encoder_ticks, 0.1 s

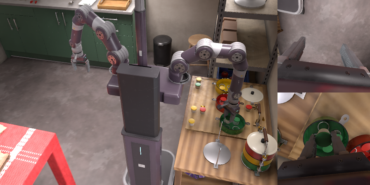R joints 88 52 27 100 -18 1 -24, 74 -518 108, 0 -1 -100, 71 70 -1, 41. L joints 72 26 25 105 0 24 -72, 173 528 267, 0 0 -100, 0 100 0, 94. Torso joints 884. Base. Camera -1183 -337 1396, 71 23 -67, 27 -96 -5
3044,2635,2360,3184,1843,2054,1776,41,2863,2345,2331,3241,2047,2325,1234,94,884,0,0,2048

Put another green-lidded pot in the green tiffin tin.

3046,2654,2420,3105,1839,2053,1778,36,2863,2345,2331,3241,2047,2325,1234,94,884,0,0,2048
